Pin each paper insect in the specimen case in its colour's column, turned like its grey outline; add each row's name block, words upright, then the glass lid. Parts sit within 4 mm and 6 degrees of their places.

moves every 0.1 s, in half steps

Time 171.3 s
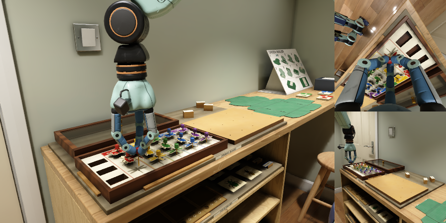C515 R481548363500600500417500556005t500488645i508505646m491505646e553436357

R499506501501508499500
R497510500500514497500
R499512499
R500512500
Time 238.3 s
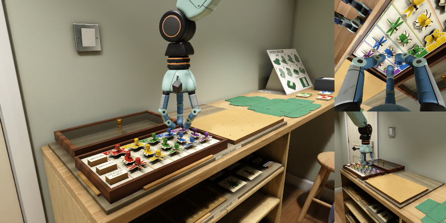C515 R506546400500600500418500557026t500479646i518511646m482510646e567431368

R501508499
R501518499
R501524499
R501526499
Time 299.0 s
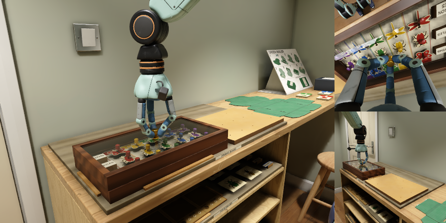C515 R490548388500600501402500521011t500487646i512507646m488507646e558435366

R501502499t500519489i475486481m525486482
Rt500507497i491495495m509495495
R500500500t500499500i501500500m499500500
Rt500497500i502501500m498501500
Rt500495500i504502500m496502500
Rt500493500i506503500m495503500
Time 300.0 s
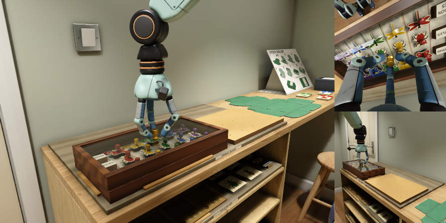C515 R490548388500600501402500521028t500478646i519511646m481511646e558435366

R500478500t500493500i506503500m494504500
R501460499t500492500i507504500m493504500
R504444496m494504500
R508434491
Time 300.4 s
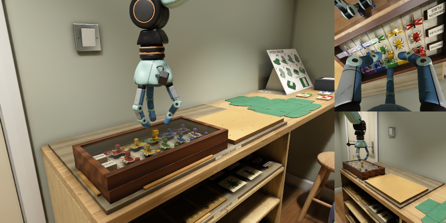C515 R491538387500600501402500521043t500470646i525515646m475515647e562432364

R512428486
R515428484
R512436484
R508454488
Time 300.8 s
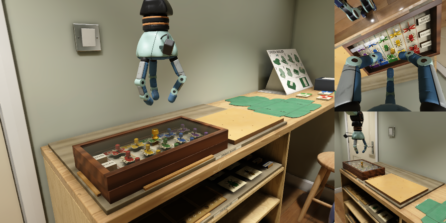C515 R493523384500600501402500521044t500470646i526515646m474515647e570427361

R505470493
R503486497
hold
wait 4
R500502500
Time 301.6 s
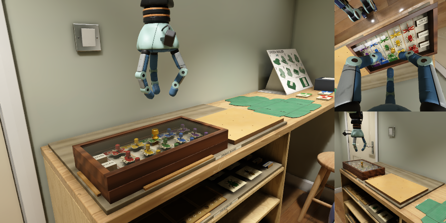C515 R494520383500600501402500521044t500470646i526515646m474515647e572426360

hold
hold
hold
hold
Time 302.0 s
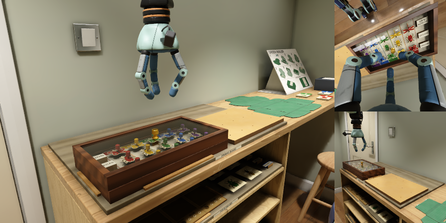C515 R494520383500600501402500521044t500470646i526515646m474515647e572426360

hold
hold
hold
hold
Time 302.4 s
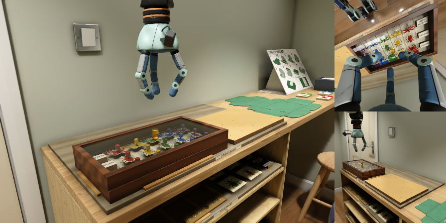C515 R494520383500600501402500521044t500470646i526515646m474515647e572426360

done
